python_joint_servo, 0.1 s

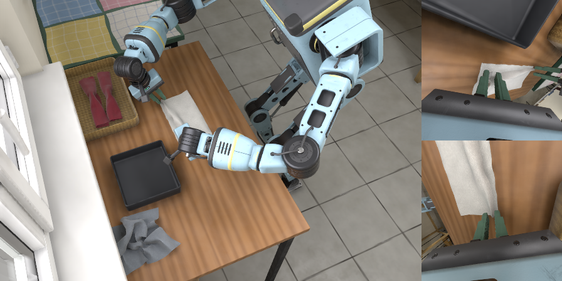R joints 102 4 -80 47 89 -102 -53, 549 -61 26, -42 1 -91, 90 10 -41, 14. L joints 96 44 -82 89 104 -63 -137, 531 157 27, -7 -55 -83, 16 -83 54, 14. Torso joints 378. Base. Camera 745 889 1148, -22 -52 -83, -92 38 0
right.servo_j([1.778, 0.073, -1.394, 0.818, 1.550, -1.785, -0.917])
right.gripper.move(0.014)
left.servo_j([1.679, 0.776, -1.425, 1.552, 1.811, -1.104, -2.391])
left.gripper.move(0.014)
torso.move(0.378)
base.move(0.000, 0.000, 0.000)

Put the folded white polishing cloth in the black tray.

right.servo_j([1.803, 0.114, -1.416, 0.908, 1.553, -1.747, -0.853])
right.gripper.move(0.018)
left.servo_j([1.717, 0.792, -1.445, 1.557, 1.816, -1.128, -2.384])
left.gripper.move(0.017)
